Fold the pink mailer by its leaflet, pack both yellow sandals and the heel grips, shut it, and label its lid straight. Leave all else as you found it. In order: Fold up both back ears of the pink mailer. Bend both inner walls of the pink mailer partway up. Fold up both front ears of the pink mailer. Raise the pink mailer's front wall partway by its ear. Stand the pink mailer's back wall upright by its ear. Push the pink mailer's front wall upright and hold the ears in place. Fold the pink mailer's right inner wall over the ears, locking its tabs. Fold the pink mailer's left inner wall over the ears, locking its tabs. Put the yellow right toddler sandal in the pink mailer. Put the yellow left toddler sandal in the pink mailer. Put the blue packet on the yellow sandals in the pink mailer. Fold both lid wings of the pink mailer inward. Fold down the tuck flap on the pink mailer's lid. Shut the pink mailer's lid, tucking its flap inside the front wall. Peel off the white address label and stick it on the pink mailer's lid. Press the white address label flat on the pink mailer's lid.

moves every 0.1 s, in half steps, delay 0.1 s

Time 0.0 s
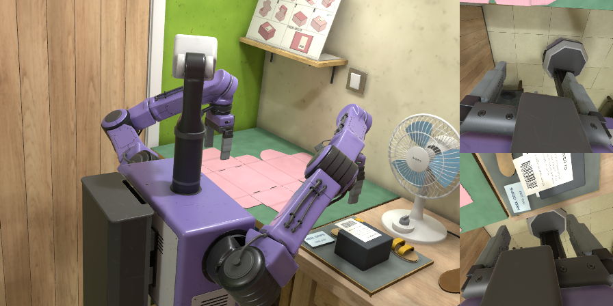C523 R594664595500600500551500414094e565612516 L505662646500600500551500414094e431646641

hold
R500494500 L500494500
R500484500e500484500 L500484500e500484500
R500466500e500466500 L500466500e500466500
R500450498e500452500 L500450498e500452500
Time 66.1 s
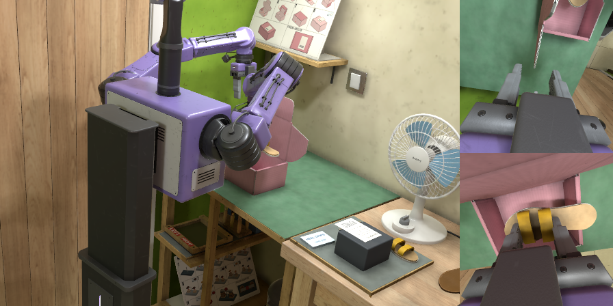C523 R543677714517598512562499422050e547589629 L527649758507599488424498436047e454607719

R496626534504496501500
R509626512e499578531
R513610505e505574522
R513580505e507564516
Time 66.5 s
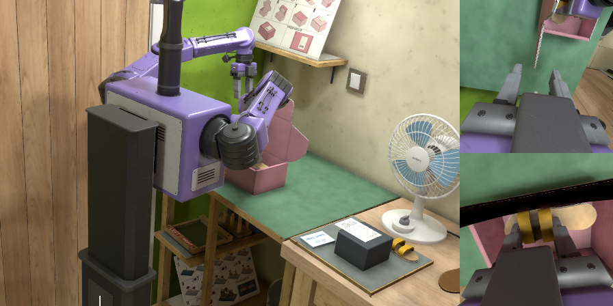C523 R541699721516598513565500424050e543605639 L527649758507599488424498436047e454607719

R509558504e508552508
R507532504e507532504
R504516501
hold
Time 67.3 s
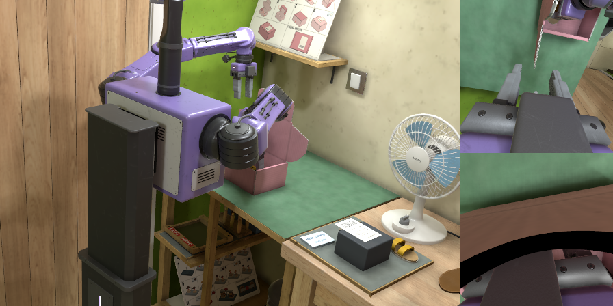C523 R543709722516598513565500424067e544616641 L528649758507599487424497436047e454607720

R502498498 L500498498
hold
hold
R500500500 L500500500
hold
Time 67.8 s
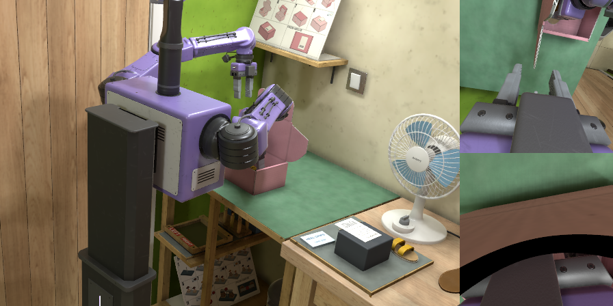C523 R543709722516598514565500424067e544616641 L528649758507599488424497436047e454607719

hold
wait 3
R502500498
hold
hold
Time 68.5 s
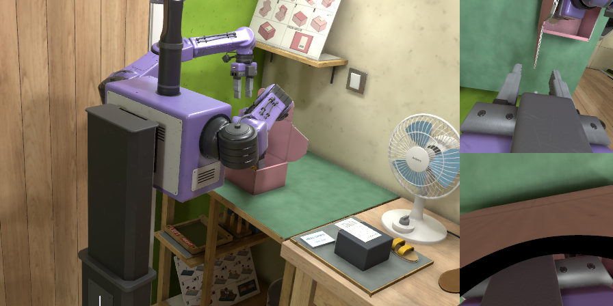C523 R543709721516598513565500424067e545616641 L528649758507599488424497436047e454607719

hold
R490448491
R481396483
R476362472e510392463
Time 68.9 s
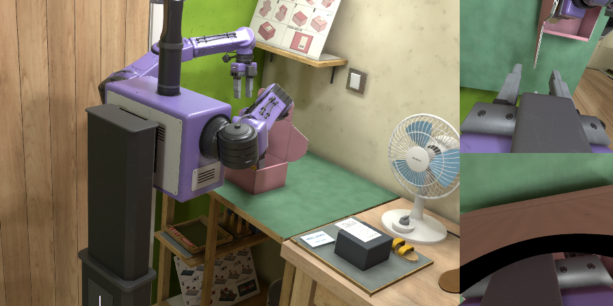C523 R543707721516598513565500424067e545614640 L528649758507599487424497436047e454607719

R479370456500500500504e516400455
R507404426498500502500
R538442394497502503508
R560466372e563422404
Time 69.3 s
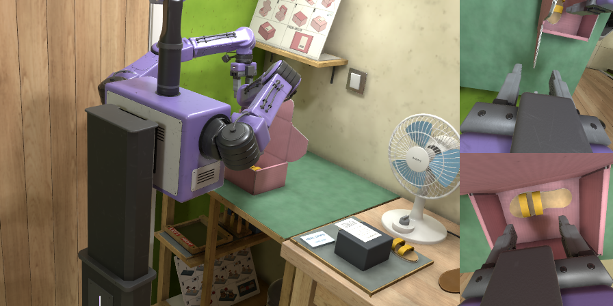C523 R541683711516598514565500424075e551590628 L527649758507599487424498436047e454607719

R565472365495502503505e563434393
R567474366e560446389
R571478368495500503500e555458383
R580484375e556474381
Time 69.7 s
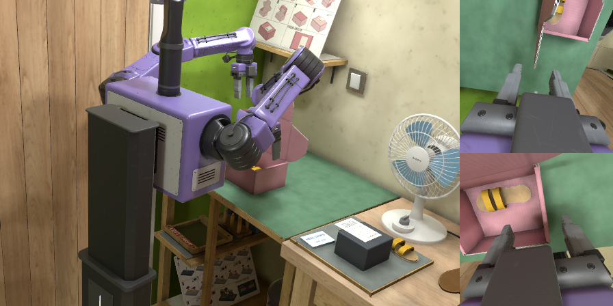C523 R552678690515598513564501423080e559580613 L528649758507599487424497436047e454607719

R591492381495502503500e553492383
R603502390495502503500e552508387
R610508396495502503500e549520392
R613510400495500503500e544528395 L500500500
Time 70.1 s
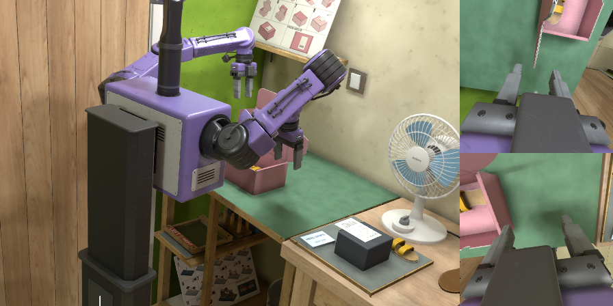C523 R569676668513598512563501423080e570578590 L527649758507599487424497436047e454608719

R612510402495502503500e538536398
R614512403495502503500e531542400
R615512401495502503500e524546405
R615512401e516546411
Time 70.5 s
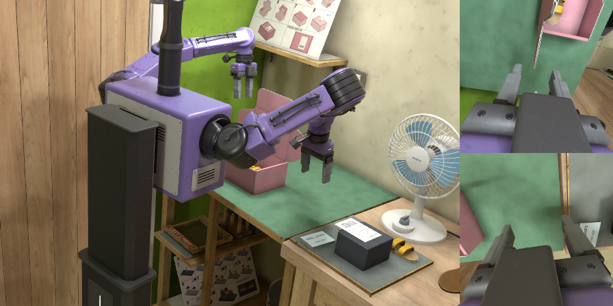C523 R592678648510599510563501422080e579586566 L527649758507599487424497436047e454607719

R617512401496502501500e512550419
R617512401495502503500e508550430
R614512403e505550440
R614512403495500503500e505548452
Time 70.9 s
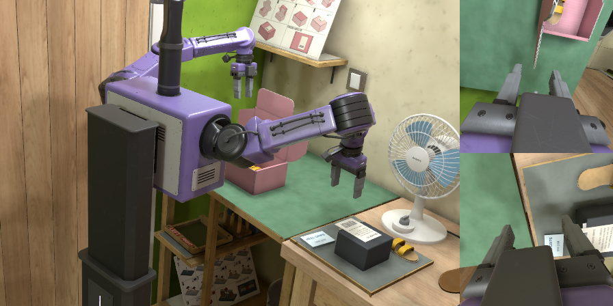C523 R611680632509599508562501422080e580593554 L528649758507599488424497436047e454607719

R614512403e504544462
R617512401496502501500e506540475
R612512404496502501500e509534490
R595510417
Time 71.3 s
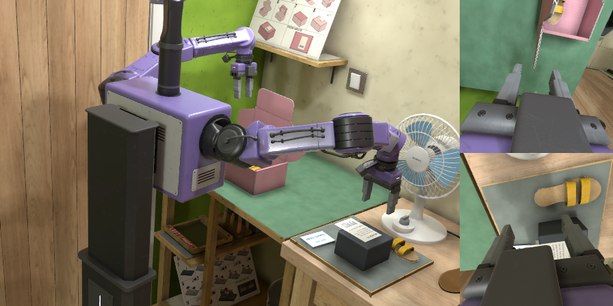C523 R636682612507600506562501421080e582604546 L527649758507599488424498436047e454607719

R574506435498500502500
R546502459
R523500479498502500500
R508500492
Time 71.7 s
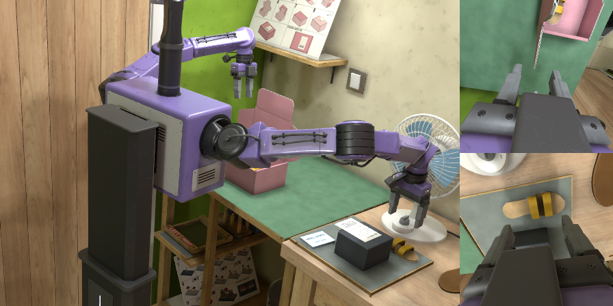C523 R648683601505600505562501421080e583606547 L528649758507599488424498436047e454607719

hold
hold
hold
R502554498500498500500
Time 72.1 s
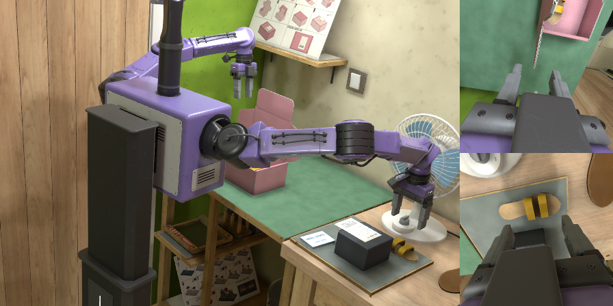C523 R649683601506600505561500421080e583606547 L527649758507599488424497436047e454607719

R504604499
R504620499
R506596501e517532526
R504564501
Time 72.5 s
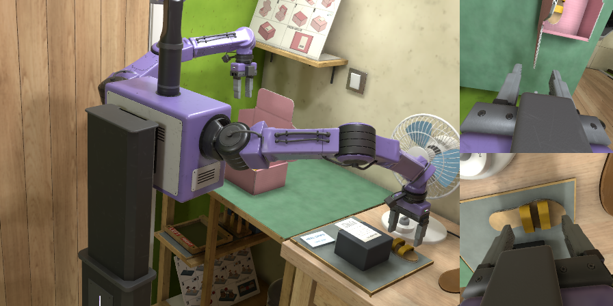C523 R650702601505600504562500421080e586610553 L528649758507599488424497436047e454607719

R500542502500500498460
R500520502500500498460
R498508500500500498460
R500502498500500500460
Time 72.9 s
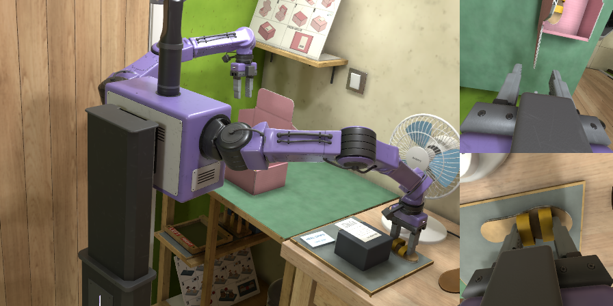C523 R649707601506600504562500421050e587613555 L527649758507599488424498436047e454607719

R500494498500500500490
R502448500500500500490
R500394500500500500490
R500358502e478464462
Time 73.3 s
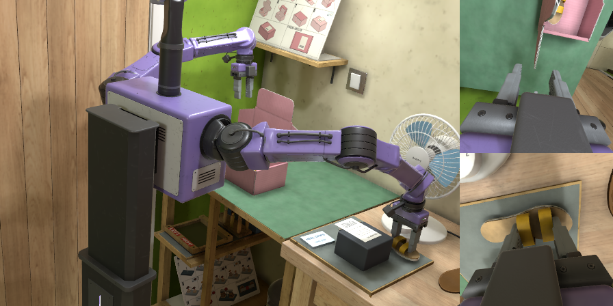C523 R650699601506600504562500421050e586610552 L528649758507599487424497436047e454607719

R496360499
R498406500
R500456500
hold
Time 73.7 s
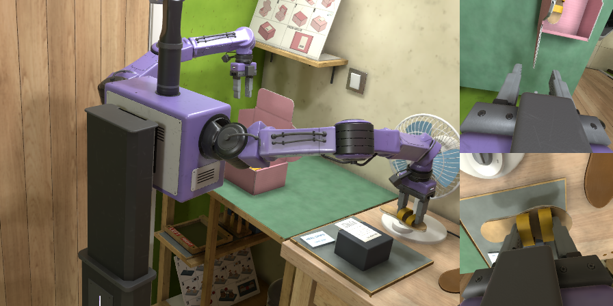C523 R649680601506600504562500421050e583605548 L527649758507599488424498436047e454607719

hold
hold
R498498500
hold
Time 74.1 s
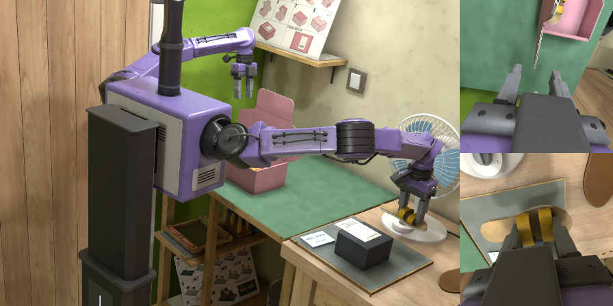C523 R650680601505600504562500421050e583605548 L528649758507599488424497436047e454607720

R498500500
R498500500
hold
hold
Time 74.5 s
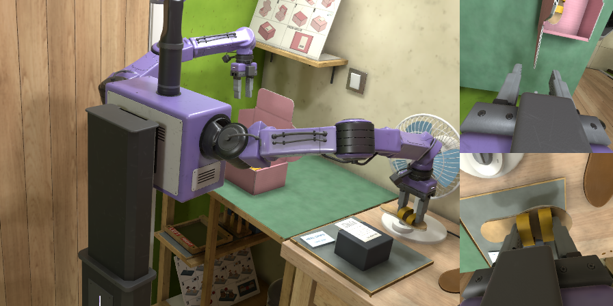C523 R649680601505600504562500421050e583605547 L528649758507599488424497436047e454607719

R458494533
R415492569
R385490593e488472497
R380490594500498500500
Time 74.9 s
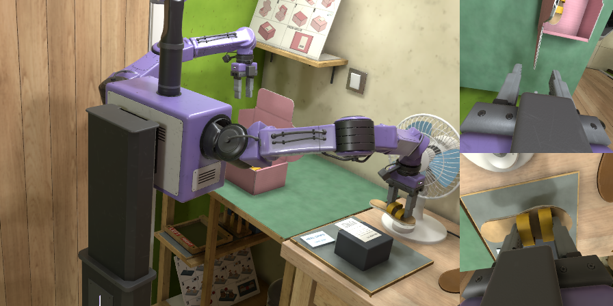C523 R637679611506600504562499421050e581601547 L528649758507599488424497436047e454607719

R380490594
R383492592e495456540
R383492592e495456548 L502500498
R383492592e495456558
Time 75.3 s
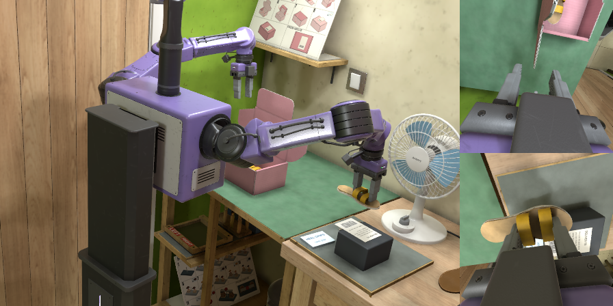C523 R618678626506600504562499422050e580595551 L527649758507599488424497436047e454607719

R382490594e492454570
R382490596502498502500e488454581 L498500502
R380492596e484458589
R380492596e479462594
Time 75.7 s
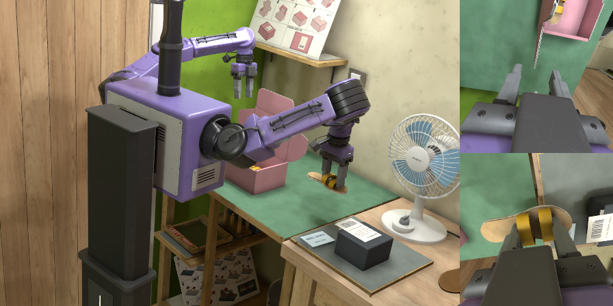C523 R596676643506600504563499422050e579587564 L528649758507599488424497436047e454607719

R382492596e474466597
R382492596e467470599
R382492594e462476602
R382492596502498500500e456484603
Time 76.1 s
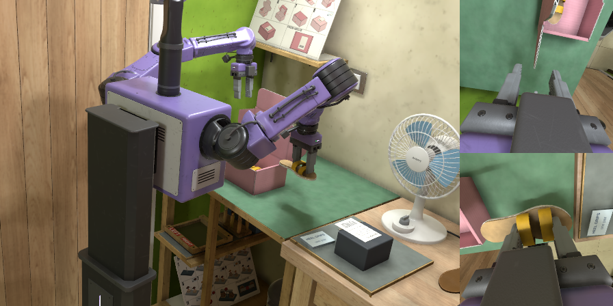C523 R572675663506600504563499422050e572579587 L528649758507599488424497436047e454607719

R388494604e453494606
R395498610e449506609
R404500618e446518611
R407504620e442530610
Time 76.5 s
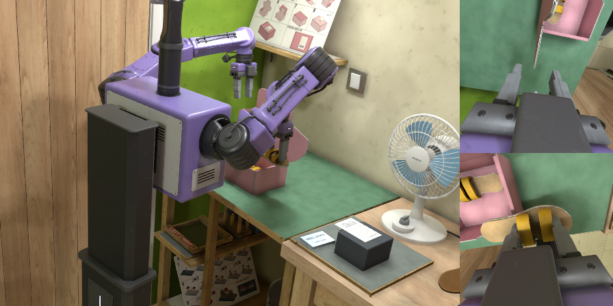C523 R554674679506600504563499423050e564578602 L527649758507599488424498436047e454607719

R413514620e441542608
R420534609e443556600
R444576575
R471614538
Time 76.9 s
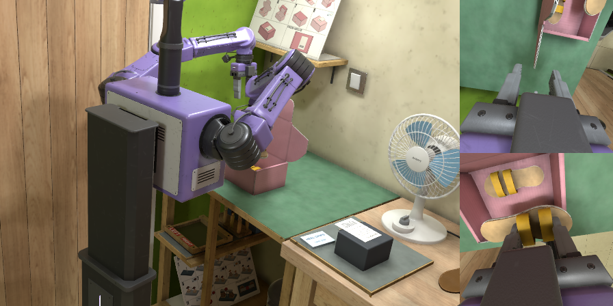C523 R539678700506600503563499423050e553585623 L527649758507599488424498436047e454607719

R491632512
R500626502e500568537
R500600500502498500500
R500572500
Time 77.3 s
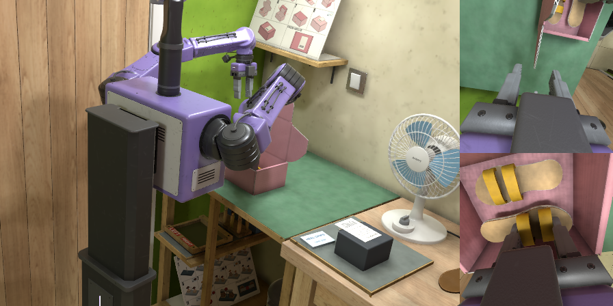C523 R537703703506600504564499423050e550601634 L528649758507599488424498436047e454607719

R500542502
R500522500
R500510498
R500504498500500500517
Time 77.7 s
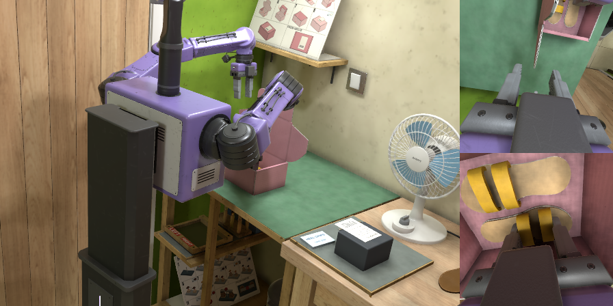C523 R537709703506600504564500423050e550604635 L527649758507599488424498436047e454607719

hold
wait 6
R502500500
hold
hold
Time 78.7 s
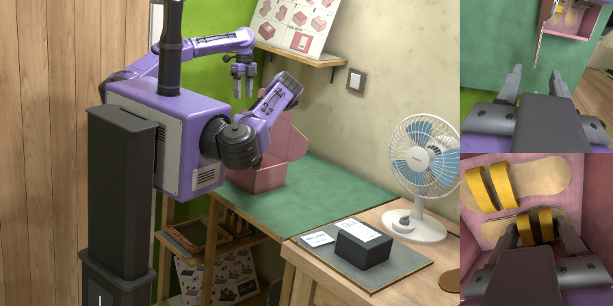C523 R537709703506600504564500423067e550604635 L527649758507599488424497436047e454607719

hold
R500446500
R500392498e509438469
R506360493500496500500
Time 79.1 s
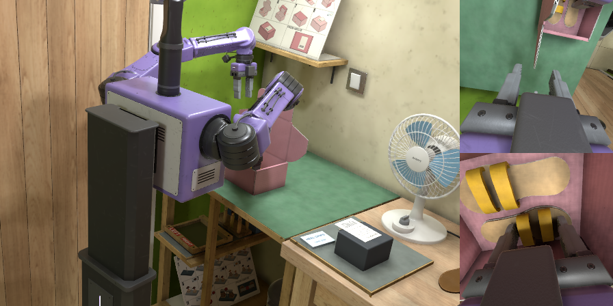C523 R537704703506600505564500423067e550599633 L528649758507599487424497436047e454607719

R515370477500488500504
R541402446498466500500
R569436413496444499505e577456403
R584458390496430499500e596476384
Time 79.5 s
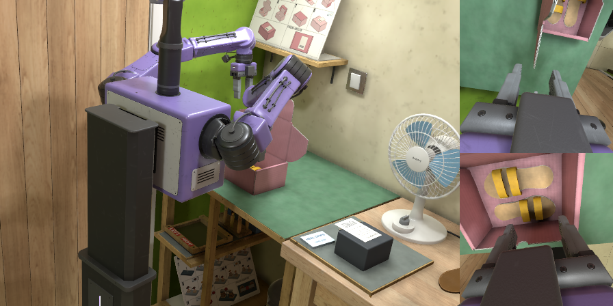C523 R542682697506600505574500433076e558586620 L527649758507599487424498436047e454607719

R588468383496424499500e595490372
R577476384496420499500e582502373
R564486391497416497500e570516381
R549498400495414497500e559528392
